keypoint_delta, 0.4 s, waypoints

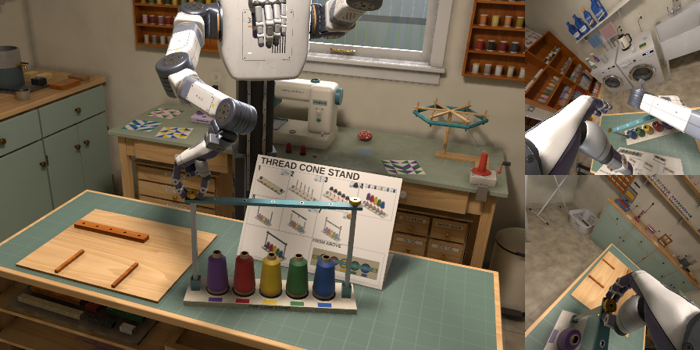R -155 549 1139, 0 100 0, -96 0 27, 24, tips 14 27 124, 24 66 125, 6 66 125, -10 41 57, -22 41 52. L -2 205 1265, 0 100 0, -17 0 99, 96, tips 15 12 123, 21 -106 124, 4 -106 125, -13 -107 122, -28 -104 102. Base. Camera 840, 1 40 92, 100 -2 0

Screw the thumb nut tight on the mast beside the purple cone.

R500500500507500507493500493t500498500i500503500m500503500r500499504l501498503 L500500500 B500500500
